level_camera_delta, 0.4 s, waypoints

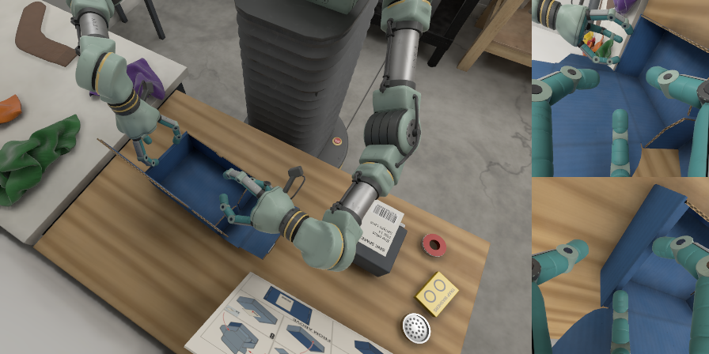R -279 641 387, 11 99 -8, 80 -14 -58, 69, tips 0 -43 147, 39 20 147, -35 20 146. L -80 579 254, -77 23 60, 61 56 56, 50, tips 0 36 145, 27 -16 144, -27 -16 144. Base. Camera 731, -1 90 43, 100 1 0

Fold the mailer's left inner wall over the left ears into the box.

R499524502503501503504t500500500i495504502m492503502 L526498476465517499526t500510501i513492502m488493502 B500500500
